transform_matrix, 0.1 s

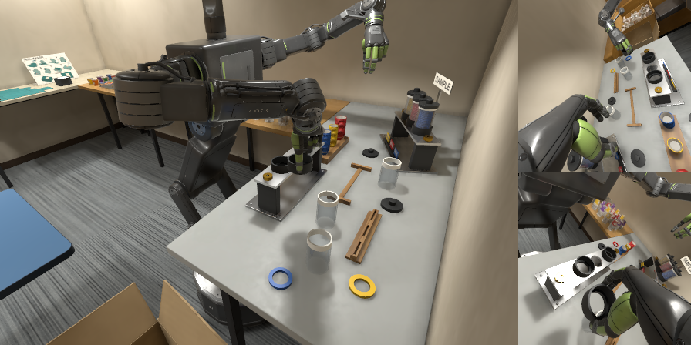R 395 -122 219, 1 0 -100, -40 92 0, 60, tips 15 8 124, 24 84 125, 6 83 125, -10 43 56, -22 41 51. L 400 372 367, 1 -1 -100, -47 88 -1, 46, tips 15 -16 124, 24 -77 126, 6 -77 125, -10 -41 66, -22 -39 60. Base. Camera 683 -686 573, -52 67 -53, 81 58 -6
right matrix: -0.916 -0.400 0.009 0.395 -0.400 0.916 -0.001 -0.122 -0.008 -0.005 -1.000 0.219; gripper: 0.060; thumb: 0.015 0.008 0.124; index: 0.024 0.084 0.125; middle: 0.006 0.083 0.125; ring: -0.010 0.043 0.056; little: -0.022 0.041 0.051
left matrix: -0.885 -0.466 0.006 0.400 -0.466 0.885 -0.007 0.372 -0.002 -0.009 -1.000 0.367; gripper: 0.046; thumb: 0.015 -0.016 0.124; index: 0.024 -0.077 0.126; middle: 0.006 -0.077 0.125; ring: -0.010 -0.041 0.066; little: -0.022 -0.039 0.060
base: 0.000 0.000 0.000

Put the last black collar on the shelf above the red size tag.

right matrix: -0.842 -0.539 0.008 0.369 -0.539 0.842 -0.001 -0.084 -0.007 -0.005 -1.000 0.219; gripper: 0.046; thumb: 0.016 0.031 0.121; index: 0.023 0.073 0.125; middle: 0.006 0.072 0.123; little: -0.021 0.041 0.051
left matrix: -0.885 -0.466 0.006 0.400 -0.466 0.885 -0.006 0.372 -0.003 -0.009 -1.000 0.367; gripper: 0.047; little: -0.021 -0.039 0.059
